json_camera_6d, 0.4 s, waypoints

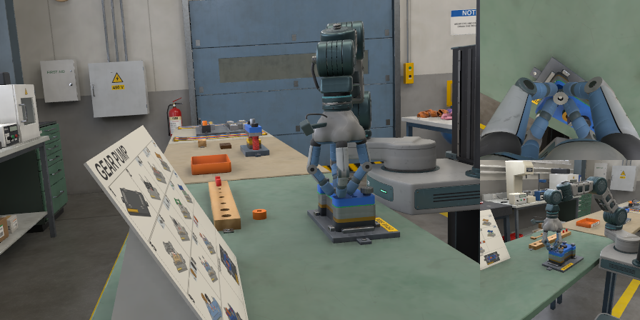R 206 56 984, 6 99 16, 6 -16 98, 20, tips 0 -19 157, 20 0 157, 0 21 158, -19 0 157. Base. Camera 1177, -6 -99 -16
{"arm": {"position": [0.206, 0.056, 0.984], "rotation": [-0.996, 0.053, 0.072, 0.063, -0.163, 0.985], "gripper": 0.020, "thumb": [0.000, -0.019, 0.157], "index": [0.020, 0.000, 0.157], "middle": [0.000, 0.021, 0.158], "ring": [-0.019, 0.000, 0.157]}, "base": [0.000, 0.000, 0.000]}

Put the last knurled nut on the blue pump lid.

{"arm": {"position": [0.205, 0.057, 0.984], "rotation": [-0.995, 0.053, 0.088, 0.078, -0.165, 0.983], "gripper": 0.035, "thumb": [0.000, -0.027, 0.158], "index": [0.027, 0.000, 0.157], "middle": [0.000, 0.028, 0.157], "ring": [-0.028, 0.000, 0.157]}, "base": [0.000, 0.000, 0.000]}
